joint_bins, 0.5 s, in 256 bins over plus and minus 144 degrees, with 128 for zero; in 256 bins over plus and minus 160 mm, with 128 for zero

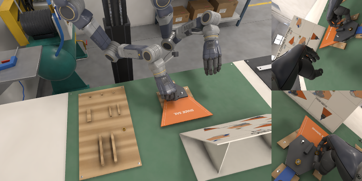R joints -71 35 32 82 -28 -74 26, 449 172 12, -1 14 -99, 97 22 2, 5, tips 17 33 107, 19 62 107, 6 43 67, -10 40 60, -22 41 55. L joints 88 21 -43 120 54 -92 -56, 400 377 96, 33 18 -93, -83 52 -20, 30, tips 15 -24 125, 21 -69 126, 4 -69 125, -12 -70 122, -27 -72 109. Torso joints 625. Base. Camera 909 -79 699, -61 11 -78, 22 98 -3

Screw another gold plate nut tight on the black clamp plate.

130 127 129 129 137 130 114 0 129 141 121 130 118 121 128 128 123 128 128 124 129 129 124 128 128 128 128 128 128 128 79 128 128 128 128 128 128 128 128 128 128 128 128 128 128 128 128 128 128 128
